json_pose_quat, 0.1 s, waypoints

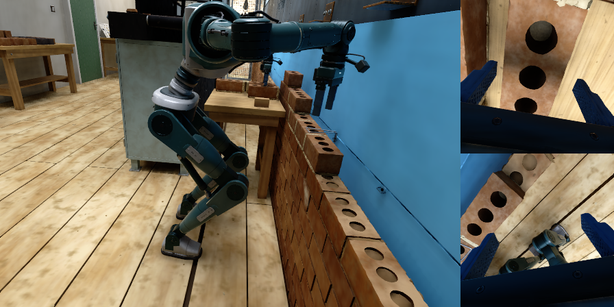R 402 -342 806, 0 0 -100, -54 -84 0, 110. L 306 677 724, -1 1 -100, -1 -100 -1, 101. Base. Camera 149 -1143 979, -2 92 -40, 100 5 7
{"right": {"position": [0.402, -0.342, 0.806], "rotation": [0.001, 0.960, -0.282, -0.002], "gripper": 0.110}, "left": {"position": [0.306, 0.677, 0.724], "rotation": [0.005, -1.000, 0.006, 0.004], "gripper": 0.101}, "base": [0.000, 0.000, 0.000]}

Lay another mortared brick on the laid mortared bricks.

{"right": {"position": [0.402, -0.343, 0.805]}, "left": {"position": [0.302, 0.682, 0.716], "rotation": [0.005, -1.000, 0.002, 0.003]}}
